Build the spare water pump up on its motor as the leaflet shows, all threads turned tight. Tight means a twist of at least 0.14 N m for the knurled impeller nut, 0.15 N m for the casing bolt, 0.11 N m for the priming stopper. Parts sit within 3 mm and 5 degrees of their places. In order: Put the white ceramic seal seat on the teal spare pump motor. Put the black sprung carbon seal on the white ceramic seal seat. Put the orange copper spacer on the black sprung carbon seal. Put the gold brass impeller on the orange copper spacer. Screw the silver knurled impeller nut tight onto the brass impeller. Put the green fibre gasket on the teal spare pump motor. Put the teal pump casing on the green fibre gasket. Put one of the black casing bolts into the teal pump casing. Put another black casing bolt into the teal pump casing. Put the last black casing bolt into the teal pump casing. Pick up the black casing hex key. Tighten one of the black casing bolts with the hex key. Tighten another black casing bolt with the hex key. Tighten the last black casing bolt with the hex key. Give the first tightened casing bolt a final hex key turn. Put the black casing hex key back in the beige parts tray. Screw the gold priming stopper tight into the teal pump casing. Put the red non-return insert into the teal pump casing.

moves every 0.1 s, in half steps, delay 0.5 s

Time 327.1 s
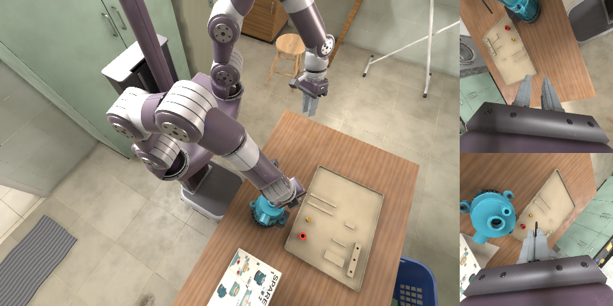C563 R551674297551585513569451553005e475576309 L565660361503587451454545577024e517558398

R502482532493446468500 L486510425469480518500
R501488523497464481500e511510488 L490512446482488510500
L494514463
L497508481
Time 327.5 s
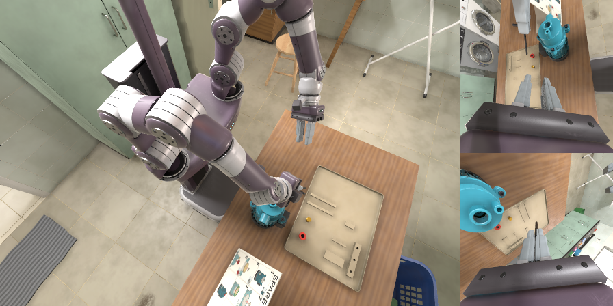C563 R552670304559575531532443576005e474578308 L559663336500569428430551549024e526565390

L498504494497500499500
R498496501499500498500 Le487508509
Le487506506
L497498502
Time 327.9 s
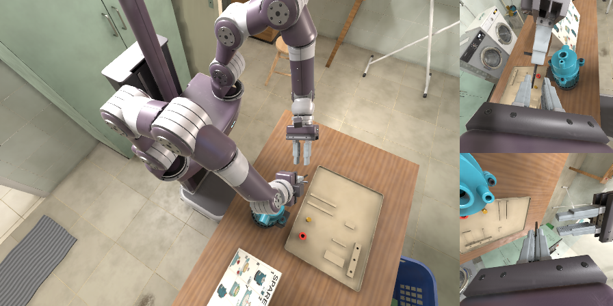C563 R553668309559566547497444583005e476580305 L557666321503556417419550532024e530570382

hold
L499500498500500500496
L504510488
L507520478501500497500
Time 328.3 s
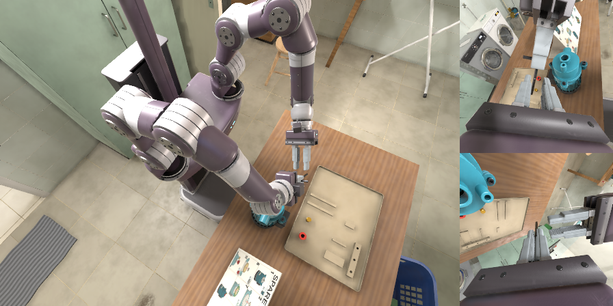C563 R553668309559566546497444583005e476580306 L557667320503555417419550531024e530572382

L505520475
L500516478
L498512482
L498508487
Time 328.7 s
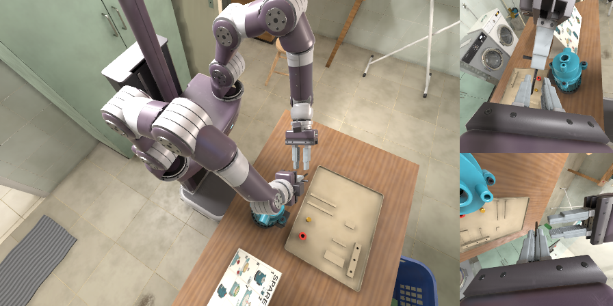C563 R553668309559566546497444583005e476580306 L557667319503556417419550531020e530573382

L500504493
hold
hold
hold
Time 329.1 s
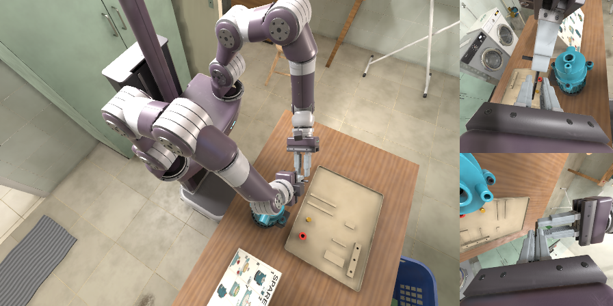C563 R553668309559566546497444583005e475580306 L558672314503556417420551531020e532576378

hold
hold
L499498503
hold
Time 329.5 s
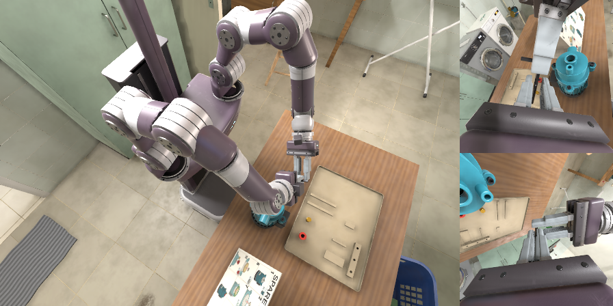C563 R553668309559566546497444583005e476580306 L558673313503556417420551531020e532577377

hold
hold
L498498501500500500480
hold
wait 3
